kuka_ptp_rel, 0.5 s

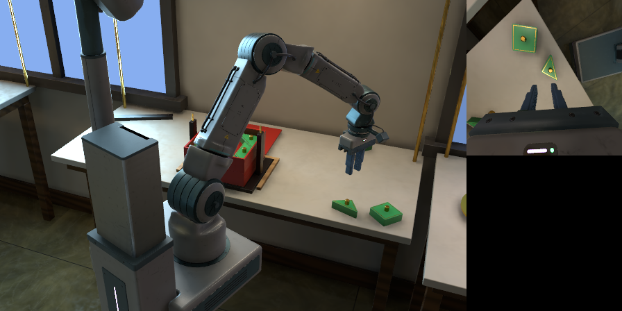R joints 0 32 -27 96 17 56 -111, 557 -170 142, 0 1 -100, -98 20 1, 28. Torso joints 419. Base. Camera -670 -735 939, 66 56 -50, 65 -76 0

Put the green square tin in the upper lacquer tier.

PTP_REL {A1 12.13, A2 12.09, A3 2.09, A4 -12.40, A5 3.30, A6 0.35, A7 -4.39}
